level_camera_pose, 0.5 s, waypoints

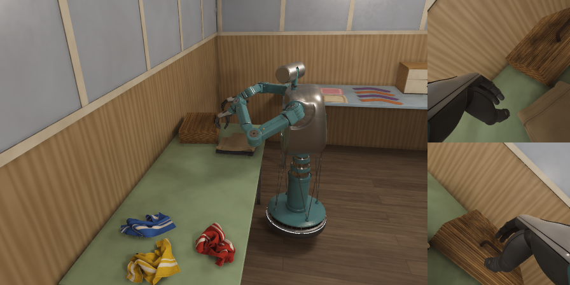R 78 823 2302, -37 93 3, -92 -37 9, 49, tips 15 15 124, 21 79 126, 4 79 126. L 33 838 2009, -9 100 2, 97 9 -22, 22, tips 15 -29 124, 21 -65 125, 4 -65 125. Base. Camera 1040, -1 43 90, 100 3 0
R520706826463593503408463509049t500500500i500500500m500500500 L508709752491600502597509478022t500500500i500500500m500500500 B500500500

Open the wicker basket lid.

R519706825463593503408463509049t499499500i500501499 L508709752491600502597510478022i500499501m501499500 B550457500
